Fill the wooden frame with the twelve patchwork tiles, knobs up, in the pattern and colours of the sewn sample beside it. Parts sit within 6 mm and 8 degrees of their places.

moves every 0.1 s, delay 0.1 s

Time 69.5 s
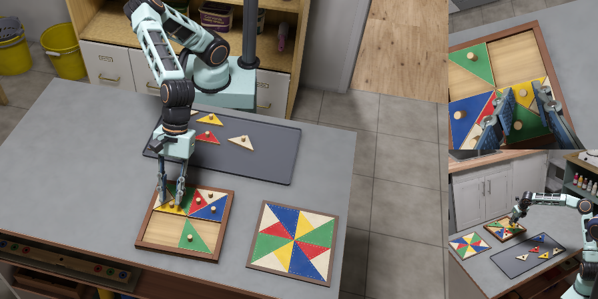C549 R463750431489589457403500524030e442682544

R497489536500507500500
R497494543500508500500e508479539
R496498546500509500500e511480542
R496500547500509500500e515480542
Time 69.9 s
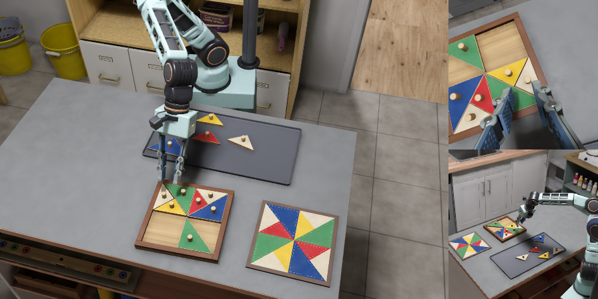C549 R462745446485589456406500533030e445673559

R497501547501509500500
R496502546501509500500
R495504546501509500500
R496506544500508500500
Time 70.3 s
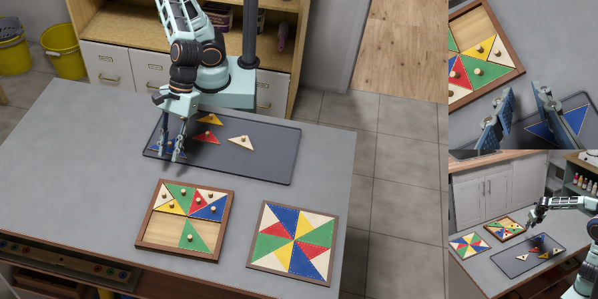C549 R460746466479588458411500546030e452665578

R496509540500507500500
R497510530501506500500
R498510520501504500500
R500508510
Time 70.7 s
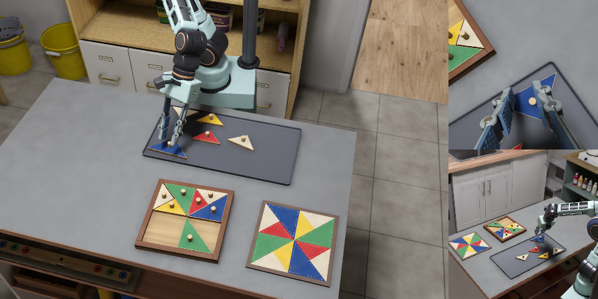C549 R458749483474588460417500555030e451665592

R500505504
R500503500
hold
hold
